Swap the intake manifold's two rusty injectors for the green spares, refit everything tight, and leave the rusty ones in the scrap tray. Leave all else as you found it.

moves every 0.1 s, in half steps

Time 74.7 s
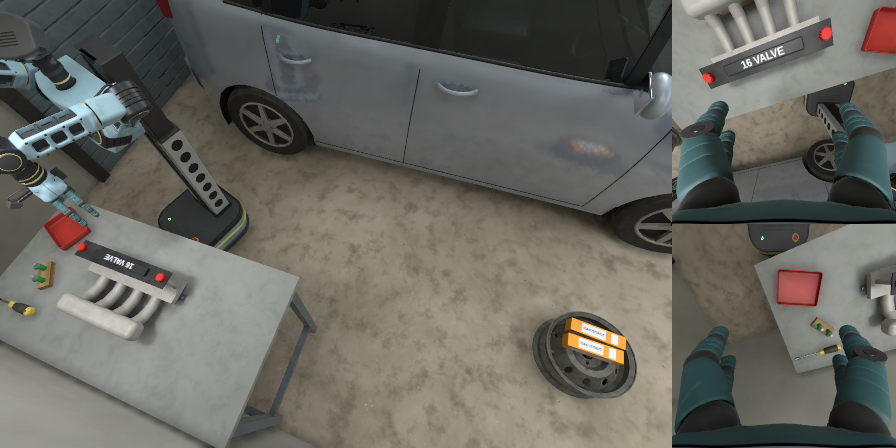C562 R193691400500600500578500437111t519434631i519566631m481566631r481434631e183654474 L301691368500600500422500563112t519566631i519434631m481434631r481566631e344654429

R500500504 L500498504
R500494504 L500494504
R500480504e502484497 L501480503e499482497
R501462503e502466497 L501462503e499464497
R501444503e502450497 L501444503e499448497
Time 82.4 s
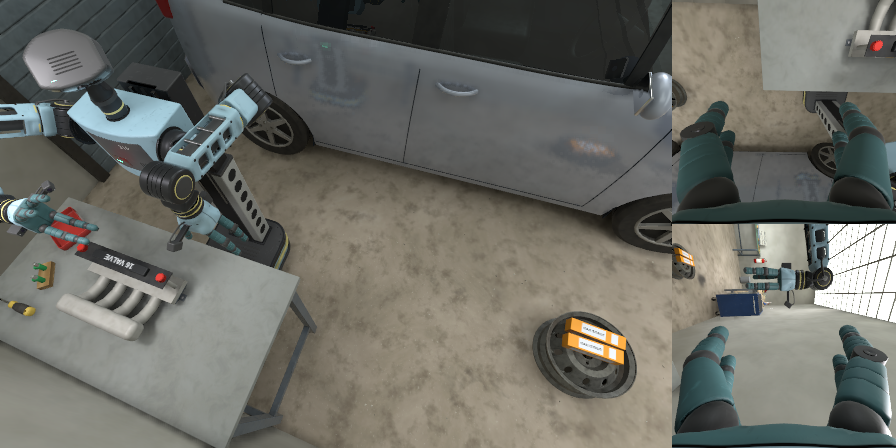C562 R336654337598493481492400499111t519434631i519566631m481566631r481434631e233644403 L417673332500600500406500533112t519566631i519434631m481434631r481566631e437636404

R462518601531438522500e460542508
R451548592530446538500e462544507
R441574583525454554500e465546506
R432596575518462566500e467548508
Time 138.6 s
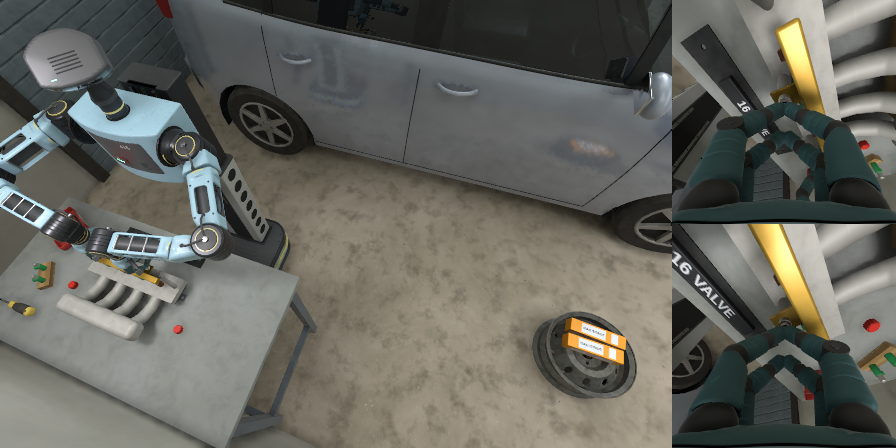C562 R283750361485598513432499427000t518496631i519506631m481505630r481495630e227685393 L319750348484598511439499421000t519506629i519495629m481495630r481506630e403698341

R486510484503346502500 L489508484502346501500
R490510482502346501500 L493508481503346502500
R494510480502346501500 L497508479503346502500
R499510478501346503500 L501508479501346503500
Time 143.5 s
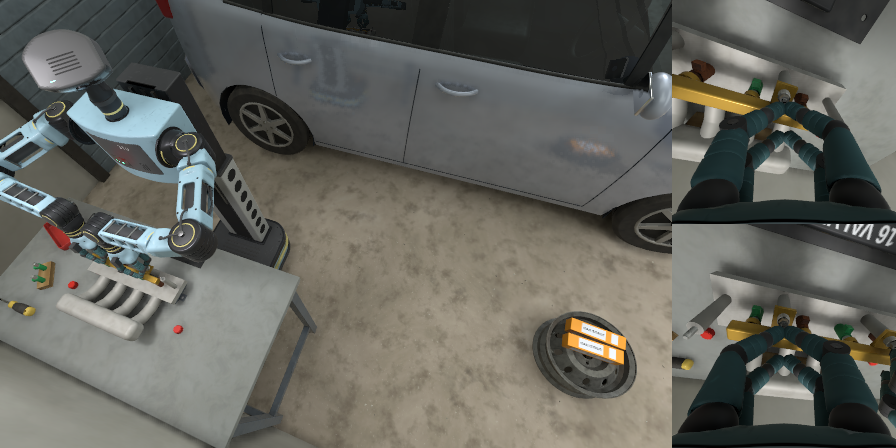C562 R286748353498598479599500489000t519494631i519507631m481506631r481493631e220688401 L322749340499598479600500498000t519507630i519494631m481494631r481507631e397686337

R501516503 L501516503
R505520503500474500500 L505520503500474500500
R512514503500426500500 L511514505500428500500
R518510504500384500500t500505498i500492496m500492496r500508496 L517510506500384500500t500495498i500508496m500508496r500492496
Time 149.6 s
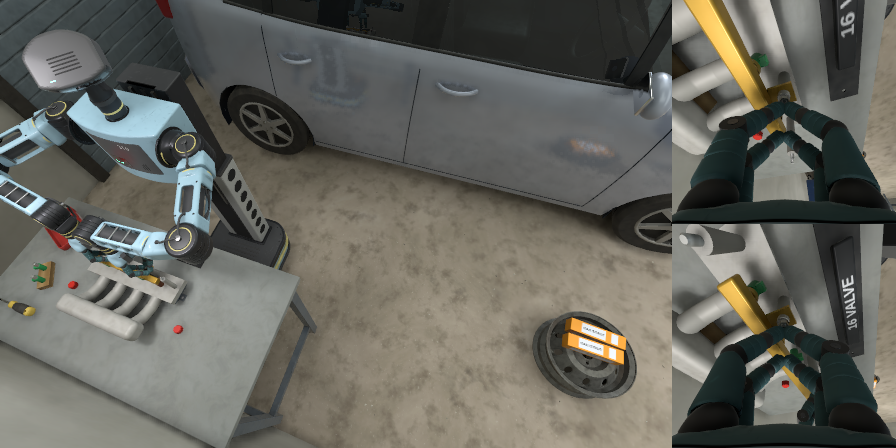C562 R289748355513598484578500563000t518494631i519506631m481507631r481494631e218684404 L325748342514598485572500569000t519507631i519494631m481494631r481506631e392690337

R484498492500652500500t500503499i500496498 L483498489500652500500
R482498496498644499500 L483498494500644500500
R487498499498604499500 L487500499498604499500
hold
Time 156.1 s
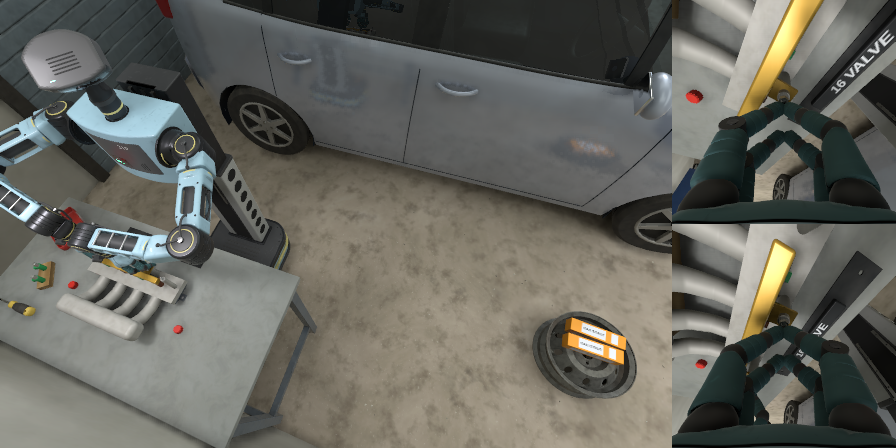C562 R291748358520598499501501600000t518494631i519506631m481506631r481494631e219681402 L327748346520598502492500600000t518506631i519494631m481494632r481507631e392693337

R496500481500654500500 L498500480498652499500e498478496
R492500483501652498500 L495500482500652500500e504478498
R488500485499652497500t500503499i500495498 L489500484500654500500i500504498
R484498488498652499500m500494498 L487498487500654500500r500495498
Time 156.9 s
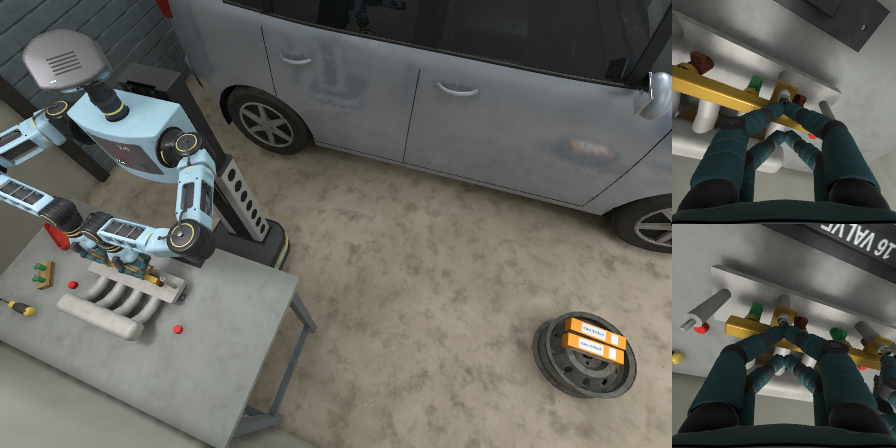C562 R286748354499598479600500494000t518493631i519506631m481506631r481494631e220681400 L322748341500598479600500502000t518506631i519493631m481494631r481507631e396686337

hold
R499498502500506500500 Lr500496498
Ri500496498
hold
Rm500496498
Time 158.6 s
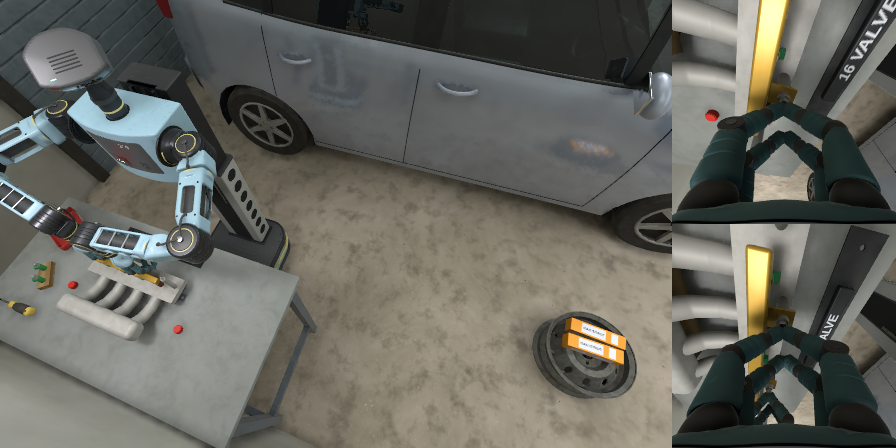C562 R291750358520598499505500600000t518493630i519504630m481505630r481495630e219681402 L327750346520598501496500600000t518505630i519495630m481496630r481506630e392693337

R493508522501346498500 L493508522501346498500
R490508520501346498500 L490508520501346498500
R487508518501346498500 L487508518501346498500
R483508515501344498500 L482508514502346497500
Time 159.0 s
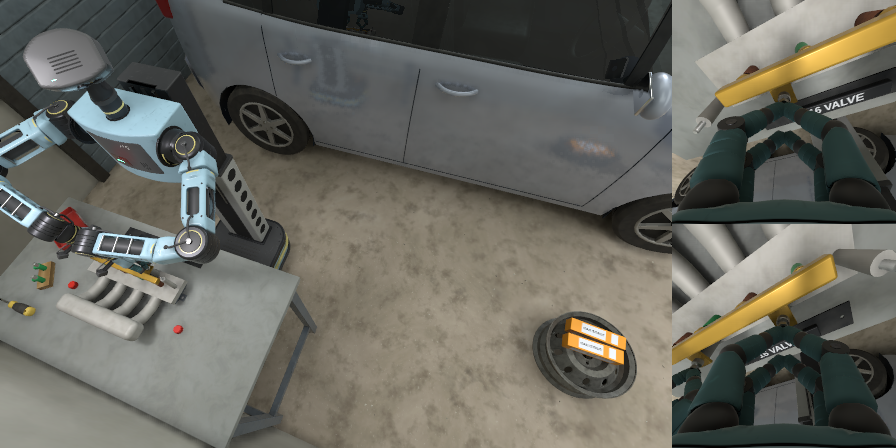C562 R289749362513598515426500567000t518494630i519505630m481505630r481495630e222681398 L325750349511598516420500560000t518505630i519495630m481496630r481506630e395697338

R481508512501344498500 L480508509504346498500
R480508506503344499500e524496473 L480508506503346499500
R478508501503346499500e525494475 L478508501503346499500
R479508496504346500500e524490477 L480508494502346501500
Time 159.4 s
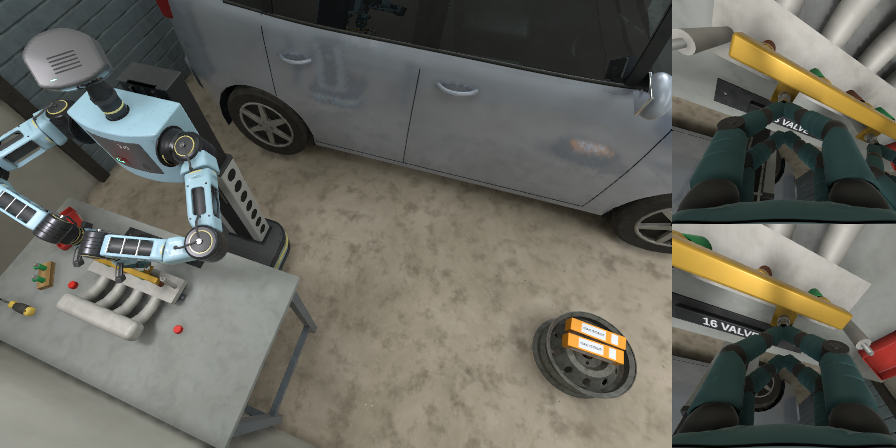C562 R285749363496598519401499485000t518494630i519505630m481505630r481495630e226680394 L321749350495598519403500476000t518505630i519495630m481496630r481506630e400700340

R482508491504346500500e518490483 L482508491502346501500
R484508488503346502500e513490487 L485508486502346501500e525508509
R488508485502346501500e510490492 L489508484503346502500
R492508483502344501500e500488500 L493508481503346502500
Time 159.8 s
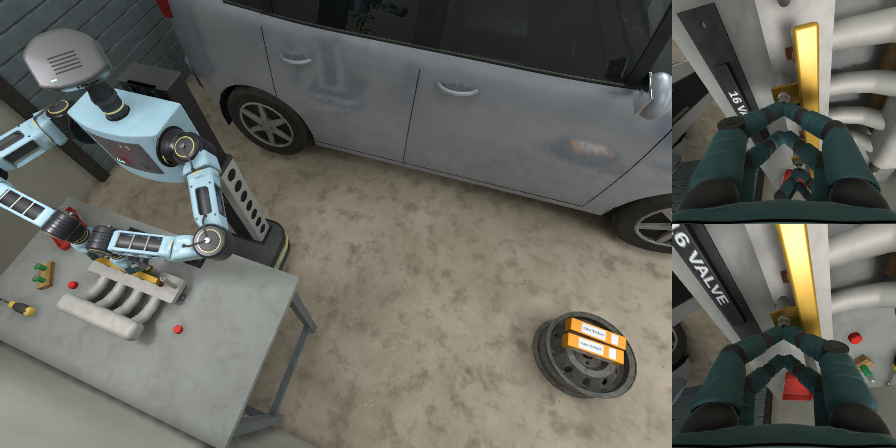C562 R282749360482598509449499414000t518494630i519505630m481505630r481495630e228678392 L318749347482598508457499410000t518505630i519495630m481496630r481506630e404701342

R496508481502344501500e498488503 L497508482502346501500
R500508481503344502500 L503508481502346501500
R504508482502346501500 L507508481501344503500
R511508483501346503500 L511508483501344503500
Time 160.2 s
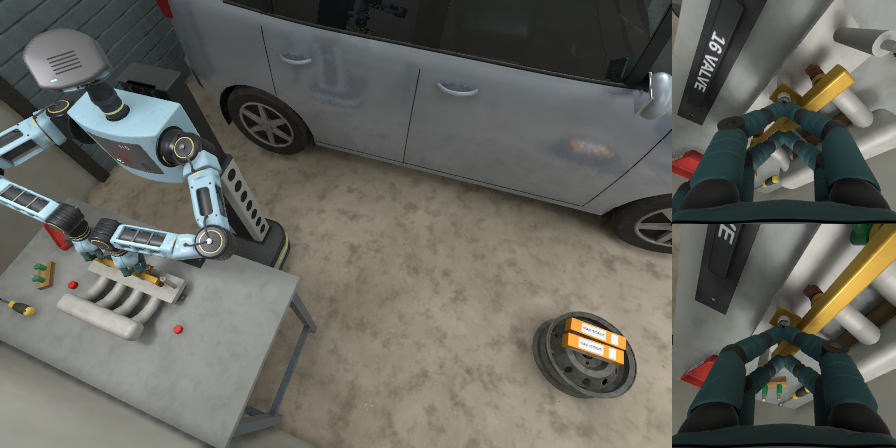C562 R282749356481598492535499406000t518494630i519505630m481505630r481495630e227676394 L318749343482598491543500410000t518505630i519495630m481496630r481506630e404703342

R510508488501372503500 L510508488499372502500
R507508493501418503500 L507508493499420502500
L504508498499462502500
hold
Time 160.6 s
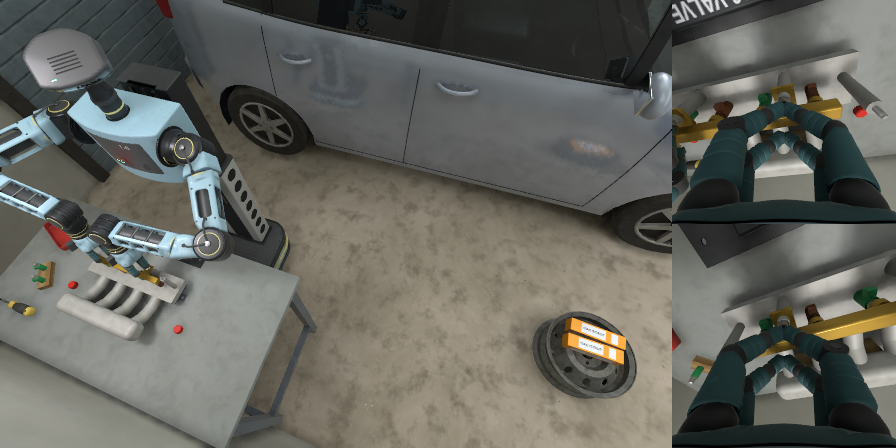C562 R284749354488598483580500439000t518494630i519505630m481505630r481495630e224675396 L320749341489598483584500446000t518505630i519495630m481496630r481506630e401706342

hold
hold
R499498502t500515492i500477487m500477486r500523486 L500496500t500486493i500523488m500523487r500477487
R498490503500508500500t500514493i500479489m500479488r500521488 L499488502500508500500t500487494i500520490m500521489r500479489
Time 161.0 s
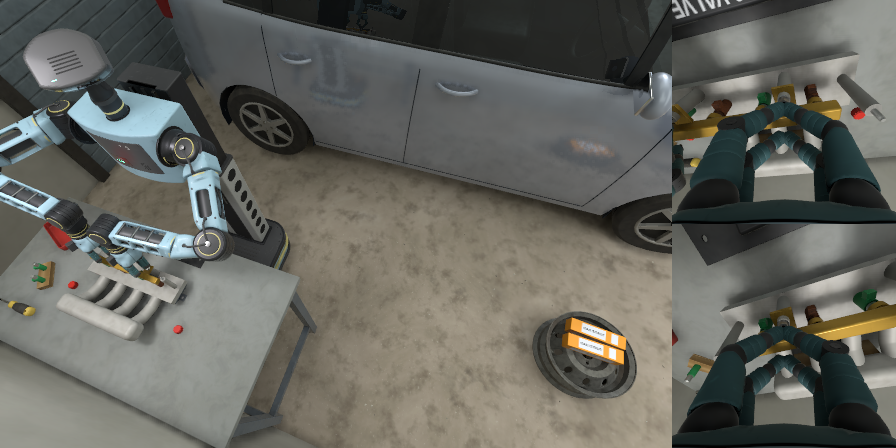C562 R284749354488598483580500441000t518494630i519505630m481505630r481495630e224675396 L320749341489598483585500448000t518505630i519495630m481495630r481506630e401706342

R495488508499548502500t500513494i500481490m500480490r500519490 L494486506500548500500t500489495i500519491m500519490r500481490
R493490515499594502500t500511495i500482491m500482491 L491488514497594501500t500489495i500518491m500518490r500482491
R494494520498628503500t500506497i500489494m500488494r500512494e521500478 L493494519499628502500t500494497i500511494m500511494r500489494
R496498521498644503500t500496499i500502498m500502498r500498498 L494496520498642503500t500505499i500498498m500498498r500502498
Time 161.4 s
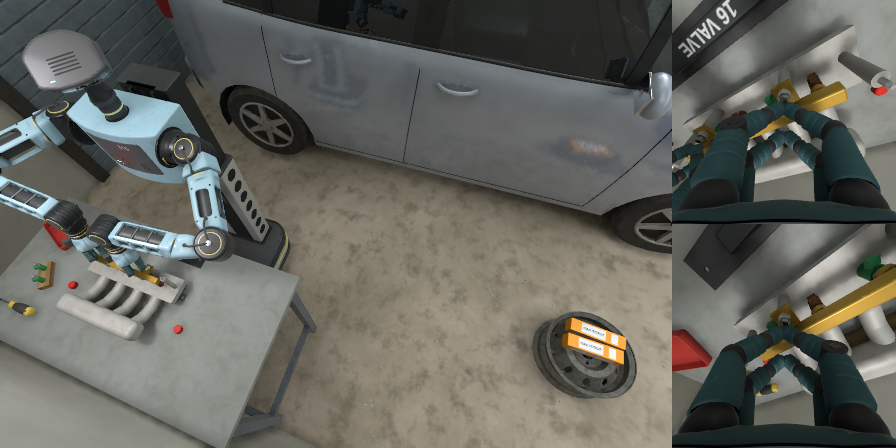C562 R282748356482598490549500413000t518494630i519505631m481505631r481495631e226675394 L318748343483598488556500417000t518505630i519495631m481495631r481506631e403704342

R499500521498648503500t500489500i500512500m500511500r500489500 L497498519500646504500t500512501i500489500m500488500r500511500
R501500522501650503500t500489501i500513501m500512500r500488500 L499500521500648504500t500511501i500488501m500488501r500511501e511478497
R505500522501648503500 L503500521501648503500m500490501e500482496
R509500520501648503500 L506500520501648503500
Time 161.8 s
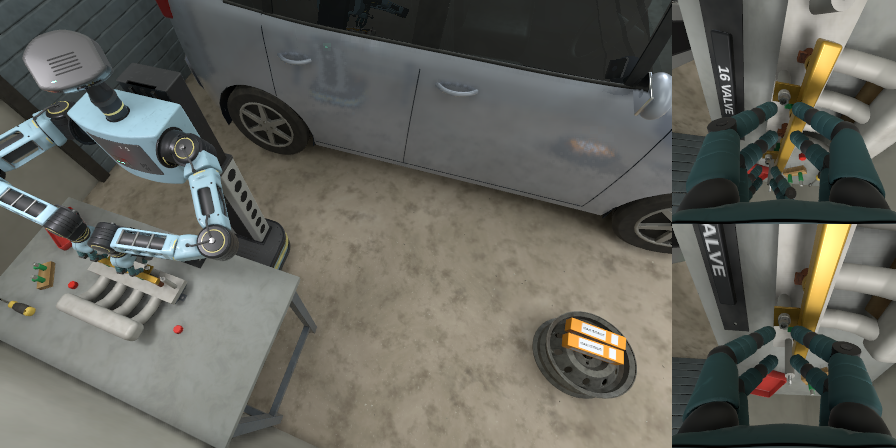C562 R282748360479597508465500406017t518483631i519516631m481516631r481484631e229676392 L318748346479597506475500403016t518517631i519484631m481484631r481516631e406701342

R513500517501648503500 L512500519501648503500
R517500515502650501500 L514500516502648504500
R520500510502650501500e484512514 L516500512502648504500
R519500507502650501500e482506517 L518498509503650502500
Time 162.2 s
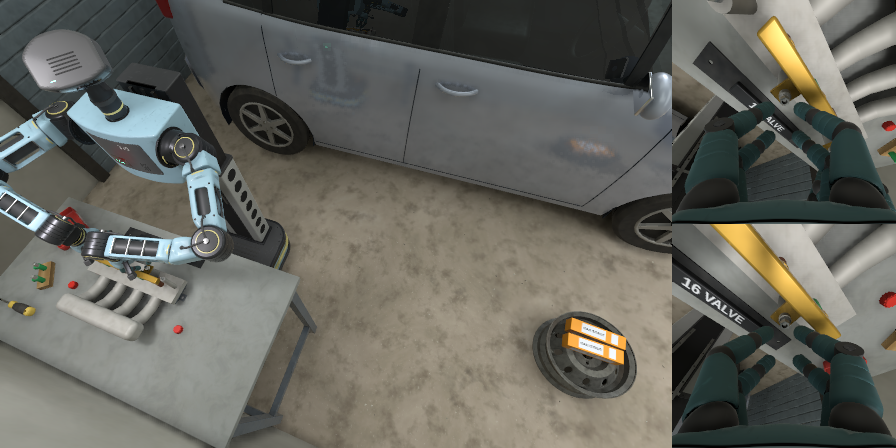C562 R285748362492597522406500466019t518482631i519518631m481518631r481482631e228679393 L320748349489597522410500456019t518518631i519483631m481482631r481517631e402700341

R518500502502648501500 L518498504502650501500
R518500497503650499500 L519498500503648499500
R516500493503650499500 L518500497503648499500
R515500491502650497500 L516500493503648499500e454466487
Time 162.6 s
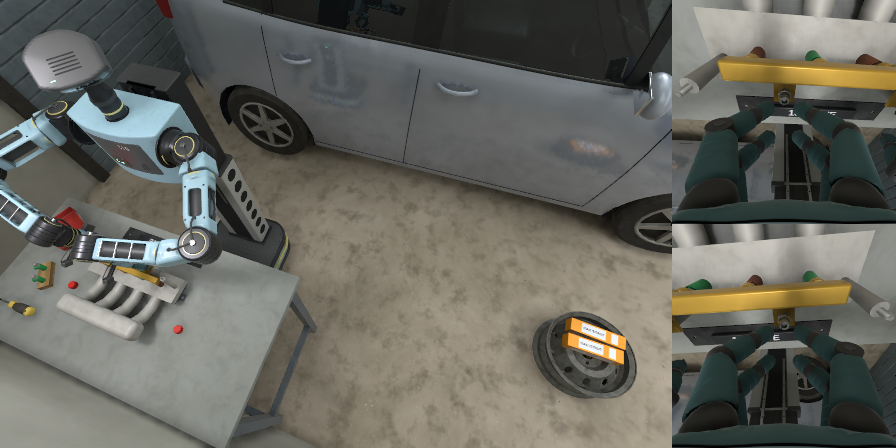C562 R288748362512597522413500550019t518482631i519518631m481518631r481482631e223680397 L324748349510597524408500539019t518518631i519483631m481482631r481517631e395698339

R512498489501648498500 L514500490501648498500e456454487
R509498486501648498500 L511498486501648498500e461440487
R505498484499648497500 L508498484501648498500e468450491
R501500484500650496500 L503498483501648498500e477464495
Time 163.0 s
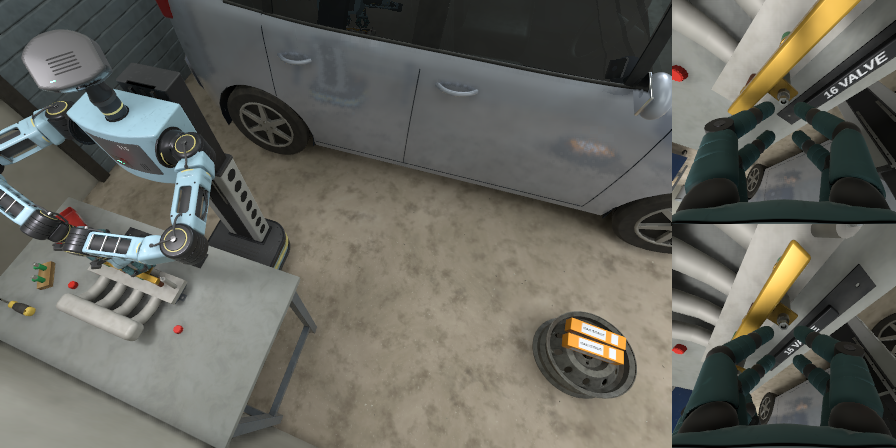C562 R290748359525597505481500598019t518482631i519518631m481518631r481482631e218680403 L326748347525596508470500595019t518518631i519483631m481482631r481517631e388690336

R498500485500650496500 L501500484499648497500e485474498
R494500487499650497500 L495500485499648497500e492474497
R493500489499650497500 L492500486498648499500
R490498489497650498500e505498492 L490500489498648499500
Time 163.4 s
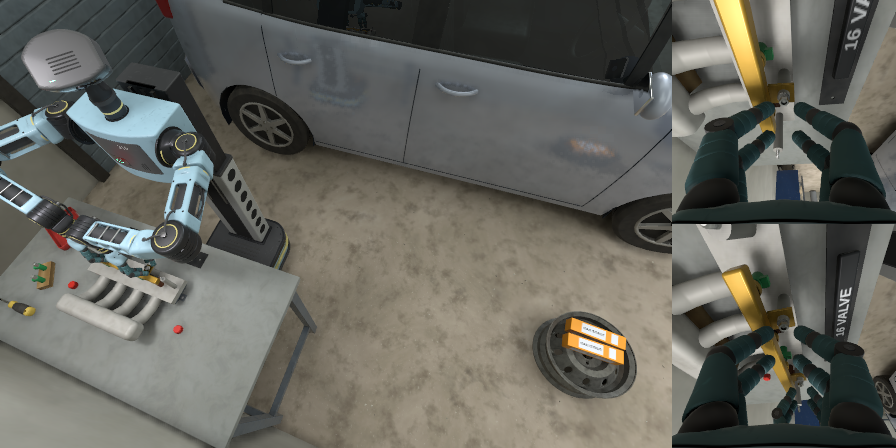C562 R289748356521596483563500578019t518482631i519518631m481518631r481482631e216678407 L325748343523596485553500585019t518518631i519483631m481482631r481517631e387685336

R488498493497650498500e514496478 L489498491498648499500
R486498496497642498500e522496469 L489498495497640498500
R491500499497602498500e519504474 L492498497498600499500
L494500501498554499500
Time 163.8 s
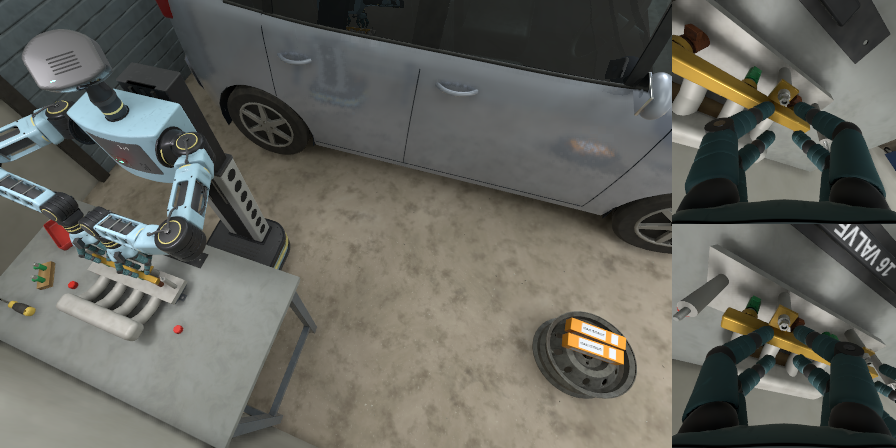C562 R287748354503596471600500510019t518482631i519518631m481518631r481482631e218678403 L323748341506596472597500522019t518518631i519483631m481482631r481517631e392681336

L497500501500520500500
R499498502500506500500
hold
hold
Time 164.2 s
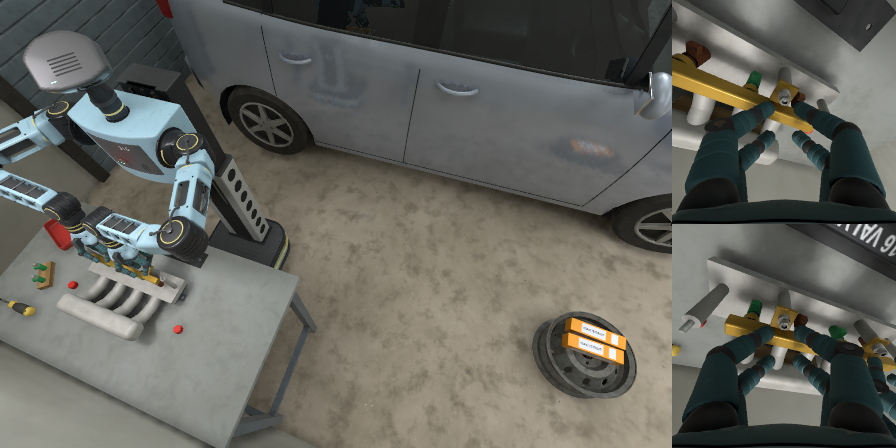C562 R286748354500596471600500501019t518482631i519518631m481518631r481482631e219678402 L322748341504596471599500514019t518518631i519483631m481482631r481517631e393681336

hold
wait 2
R501502503
hold
hold
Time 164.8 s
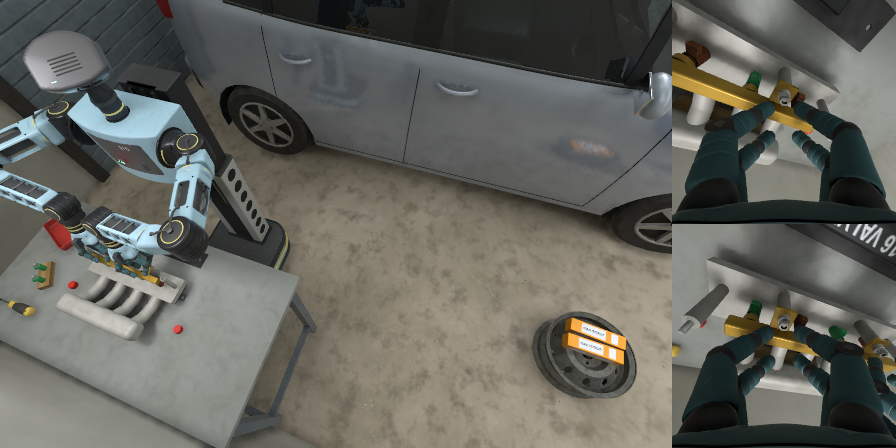C562 R286748354500596471600500501019t518482631i519518631m481518631r481482631e219678402 L323748341504596471599500514019t518518631i519483631m481482631r481517631e393681336

hold
R502506501 L501506503
R502512501 L502512504
R502516501 L502516504
R502514501t500505500i500495500m500496500r500504500 L502516501t500495500i500505500m500505500r500494500
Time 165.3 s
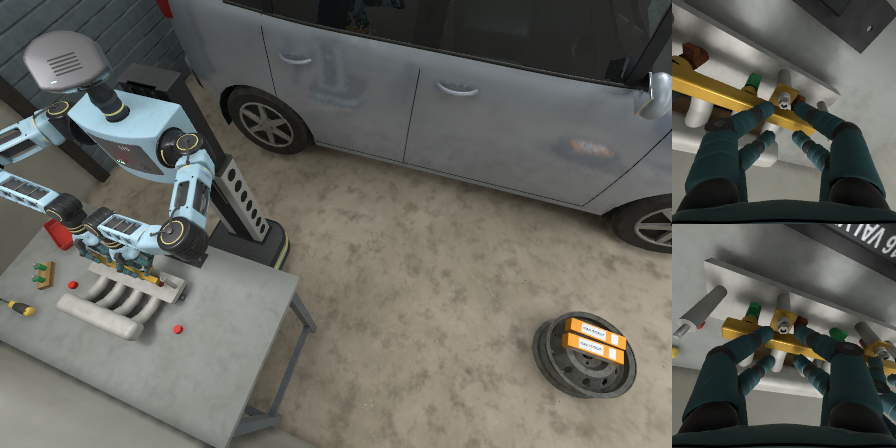C562 R286750354501596471600500501019t518482631i519518631m481518631r481482631e219679402 L323749341504596471599500514019t518518631i519483631m481482631r481517631e392682336

hold
Rt500505500i500495500m500496500r500504500 Lt500495500i500505500m500505500r500494500
Rt500505500i500495500m500496500r500504500 Lt500495500i500505500m500505500r500494500
Rt500505500i500495500m500496500r500504500 Lt500495500i500505500m500505500r500494500
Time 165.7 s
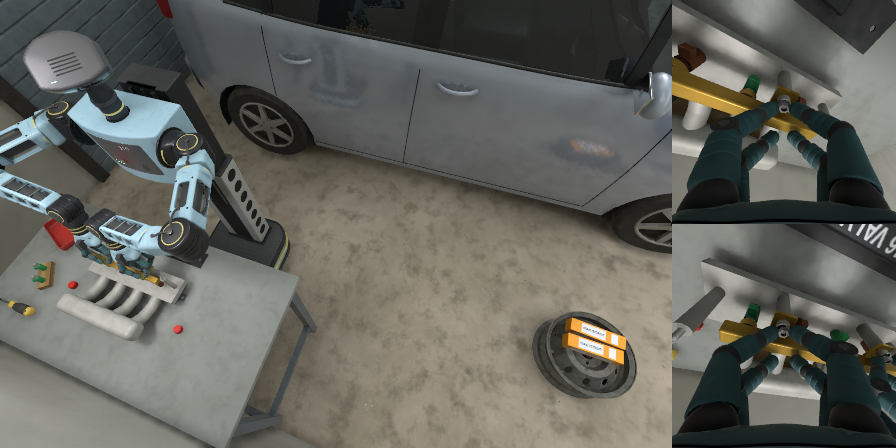C562 R286751354500596471600500501009t518488631i519513631m481514631r481486631e219680402 L323751341504596471599500514008t518512631i519487631m481488631r481511631e392683336

Rt500501500i500495500m500496501r500504501 Lt500501500i500501500m500505500r500494500
Ri500500499m500496500r500504500 Lm500505500r500495500
Ri500500499m500495500r500504500 Lt500501499m500505500
Rm500494500r500505500 Lt500495499i500507498m500504499r500496498
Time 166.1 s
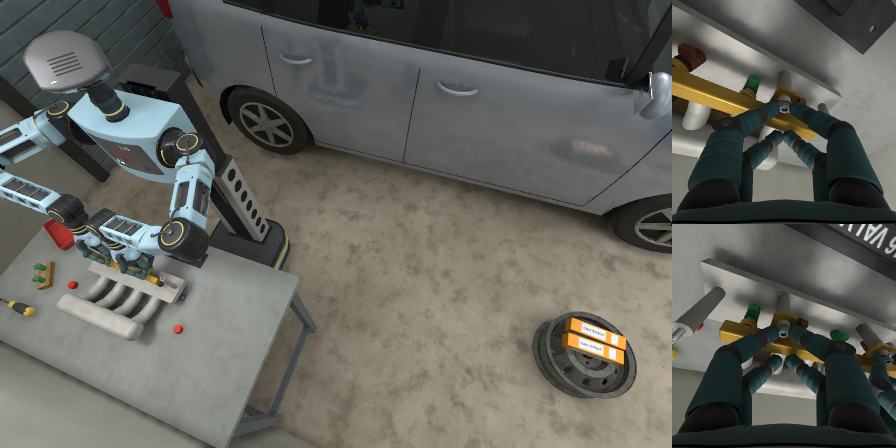C562 R286751354500596471600500501008t518488632i519512631m481509631r481491631e219680402 L323751341504596471599500514009t518513631i519488632m481492632r481506632e392683336

Rr500505500 Lt500491497i500512495m500508495r500490495
Rt500504499i500496499m500498499r500502499 Lt500488496i500517493m500513493r500485492
Rt500507497i500490496m500493496r500507496
Rt500510496i500485494m500488493r500512493 Li500516493
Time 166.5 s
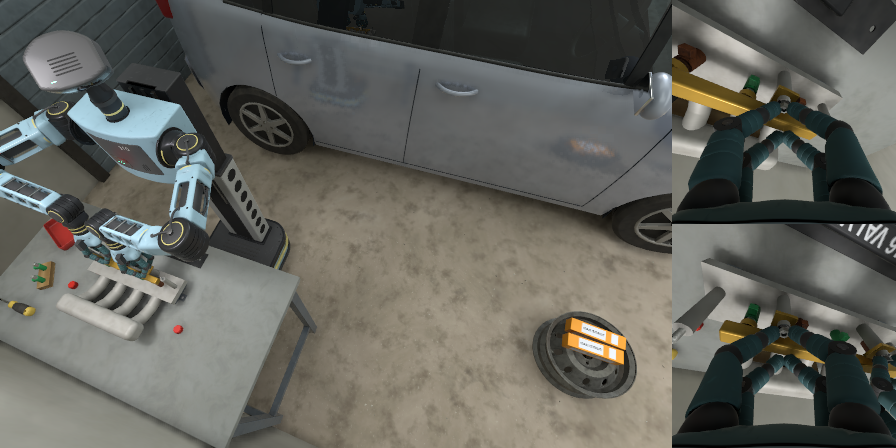C562 R286751354500596471600500501006t518489631i519511631m481506631r481493631e219680402 L323751341504596471599500514005t518510631i519489631m481493631r481504631e392683336

Rt500510495i500485493m500487493r500513493
R502500501500492500500t500510496 L502500504500492500500
R507500504500452500500 L507500504500452500500
R511500505500406500500e485488524 L510500506500408500500
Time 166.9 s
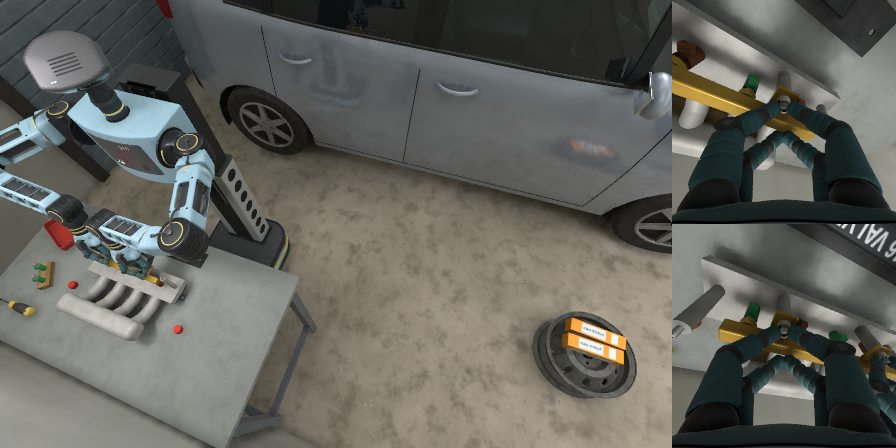C562 R287751354503596471600500508005t518490631i519511631m481505630r481494630e219680402 L323751341506596472598500521005t518510631i519489631m481493631r481504631e392683336

R515500507500372500500 L514498509500374500500
R515498510500358500500 L513498513498358499500
R513498513500354500500 L512498515498354499500
R512498515498352499500 L508500517498352499500
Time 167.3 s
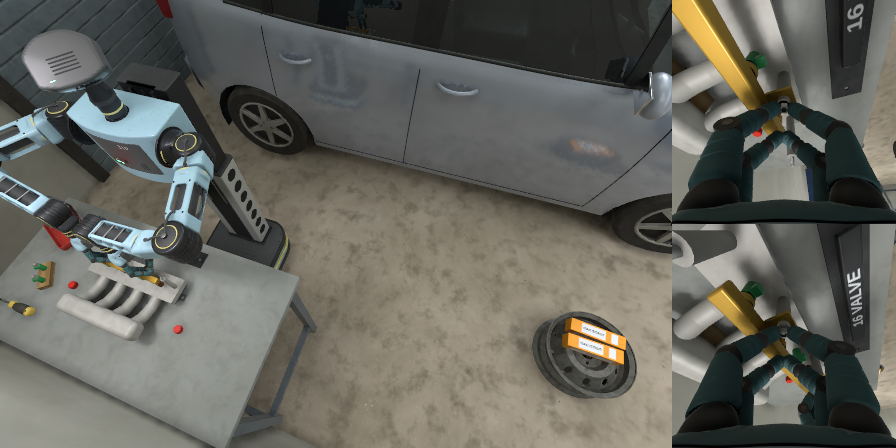C562 R289751356521596482566500575004t518490631i519510631m481505630r481494630e216678406 L325751343524596484556500583006t518511631i519489632m481493631r481504631e386687336

R508498517498352499500 L505500518500352500500
R505498518498352499500 L504500519500352500500
R503498518498352499500e523506467 L501500517500352500500e512518503
R498500518501352498500 L498498518498352499500e528522504
